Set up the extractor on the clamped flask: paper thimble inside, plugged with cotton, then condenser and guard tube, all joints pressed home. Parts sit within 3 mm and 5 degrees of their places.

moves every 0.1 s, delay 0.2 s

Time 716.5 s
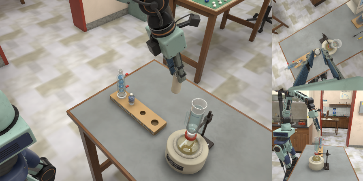C545 R530621389532593517546500411032e423532367

R524493469500508500500
R519504476500505499500
R512506484
R506504492
R502502497
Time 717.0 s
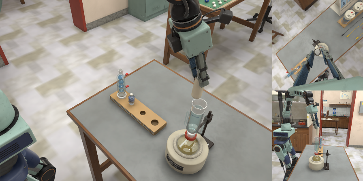C545 R543613373534593511530501405032e432536364

hold
hold
hold
R500507500
R500514500
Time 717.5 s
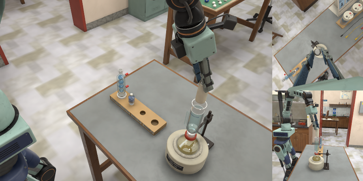C545 R544614371535593511530500404032e433537364

R500518500
R500519500
R500519500500500499500
R501519500
R500519500
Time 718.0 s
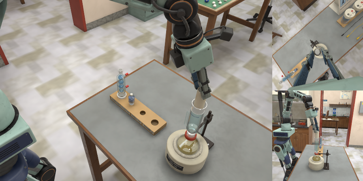C545 R544622371535593511530500404032e434538364

R500518500
R500515500
R500509500
R499505500
hold
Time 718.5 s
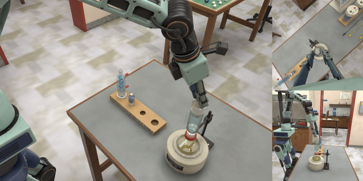C545 R545631371536593511530500404032e436539364

hold
hold
R501500500500500500515
R501500500500500500514
R500500500
hold
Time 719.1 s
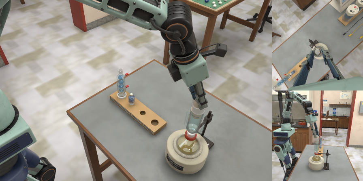C545 R544632371535593511530500404035e436539364

hold
hold
R495492501
R487483504500499500500
R475482514500496500500
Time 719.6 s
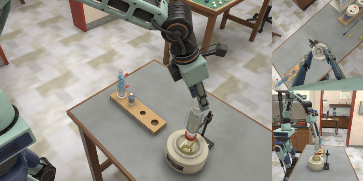C545 R544632371535593511530500404046e436539364

R465488526500494500500
R461496534500493500500
R459501537500492500500
R459505538500491501500
R461507539500490501500
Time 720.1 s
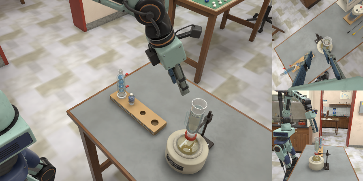C545 R528625383535593514538500408046e422532366

R461509540500489501500
R462510540500489501500
R463512540500489501500
R463514540500489501500
R464516541501490500500
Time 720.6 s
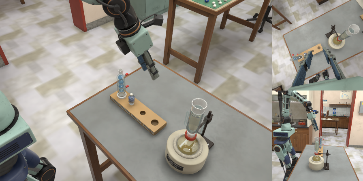C545 R506630404532593520555499417046e408527368

R465517541501490500500
R465519541500490501500
R467521541500490501500
R469525540501491501500
R473528539501492500500e515504509
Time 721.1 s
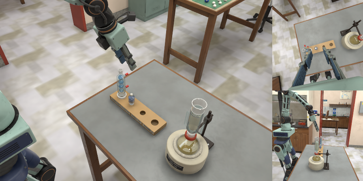C545 R486639425527593526570499428046e403526370

R482531534500493500500e522507512
R490534528500494500500e524510519
R497527518e518509519
R501518508501499500500e511506514
R502508502e505503507
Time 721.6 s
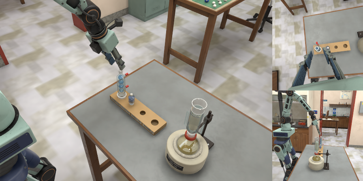C545 R475654442524593529578499438046e411529378

hold
hold
hold
R503509502
R506518505500500500492e514508514
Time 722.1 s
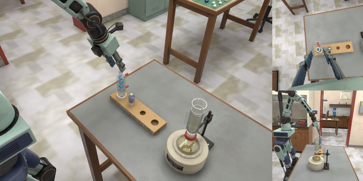C545 R476659444523593530579500438046e414531381

R507522507e515510517
R505518506e512509515
R502510503e506505508
R501503501e502502503
Re500500501
